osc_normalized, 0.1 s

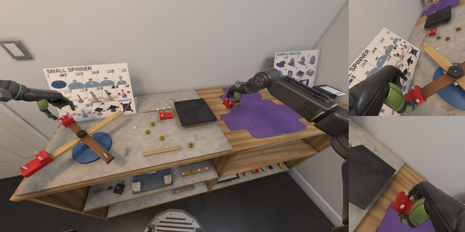R 640 -279 120, 0 0 -100, 97 26 0, 26, tips 15 19 124, 15 74 125, 6 45 63, -10 42 56, -22 41 51. L 473 531 161, 0 -2 -100, -86 51 -1, 39, tips 15 -10 125, 15 -84 125, 6 -43 74, -10 -40 65, -22 -39 60. Base. Head 3 44. Camera 105 6 517, 72 4 -69, 5 -100 0

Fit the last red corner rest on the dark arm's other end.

[0.000, 0.000, 0.000, 0.000, 0.000, 0.000, 0.79, 0.000, 0.000, 0.000, 0.000, 0.000, 0.000, 0.000, 0.000, 0.000, 0.000, 0.000, 0.000, 0.000, 0.000, 0.000, 0.048, -0.147, 0.063, 0.013, 0.001, 0.056, 0.20, 0.000, 0.000, 0.000, 0.000, 0.000, 0.000, 0.000, 0.000, 0.000, 0.000, 0.000, 0.000, 0.000, 0.000, 0.000, 0.000, 0.000, 0.000, 0.000, 0.000]
